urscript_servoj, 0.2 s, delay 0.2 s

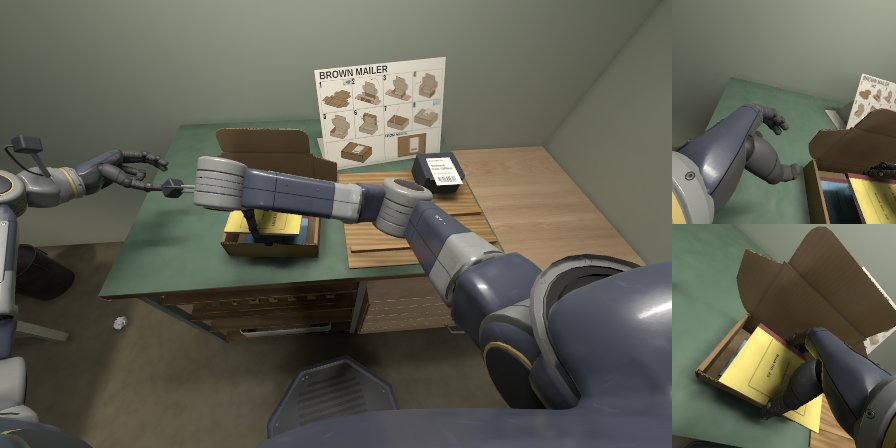R joints -5 67 -68 84 25 -108 84, 499 63 956, 0 0 -100, 96 -27 0, 96, tips 16 -14 122, 21 106 124, 4 104 126, -13 105 121, -28 106 101. L joints 56 61 -55 64 98 -65 9, 621 275 1011, 2 -82 -57, -100 -3 0, 58, tips 15 -10 124, 24 -83 125, 6 -83 125, -10 -40 66, -22 -39 60. Torso joints 568. Base. Head -14 54. Camera 105 -16 1419, 56 -15 -81, -25 -97 0
servoj([-0.0852, 1.1688, -1.1835, 1.4740, 0.4322, -1.8768, 1.4612]) # right
rq_move(0) # right
set_thumb([0.016, -0.014, 0.122]) # right
set_index([0.021, 0.106, 0.124]) # right
set_middle([0.004, 0.104, 0.126]) # right
set_ring([-0.013, 0.105, 0.121]) # right
set_little([-0.028, 0.106, 0.101]) # right
servoj([0.9701, 1.0652, -0.9544, 1.1184, 1.7156, -1.1361, 0.1648]) # left
rq_move(102) # left
set_thumb([0.015, -0.010, 0.124]) # left
set_index([0.024, -0.083, 0.125]) # left
set_middle([0.006, -0.083, 0.125]) # left
set_ring([-0.010, -0.040, 0.066]) # left
set_little([-0.022, -0.039, 0.060]) # left
set_torso([0.568])
set_base([0.000, 0.000, 0.0000])
set_head([-0.2508, 0.9496])

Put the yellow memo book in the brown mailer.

servoj([-0.0607, 1.1303, -1.2051, 1.4250, 0.4010, -1.7945, 1.4399]) # right
rq_move(20) # right
set_thumb([0.012, 0.000, 0.124]) # right
set_index([0.020, 0.089, 0.128]) # right
set_middle([0.005, 0.089, 0.126]) # right
set_ring([-0.012, 0.104, 0.121]) # right
servoj([0.9692, 1.0656, -0.9546, 1.1176, 1.7154, -1.1356, 0.1648]) # left
rq_move(103) # left
set_thumb([0.014, -0.011, 0.124]) # left
set_index([0.023, -0.082, 0.126]) # left
set_little([-0.021, -0.039, 0.060]) # left
set_base([0.000, 0.000, -0.0002])
set_head([-0.2485, 0.9493])
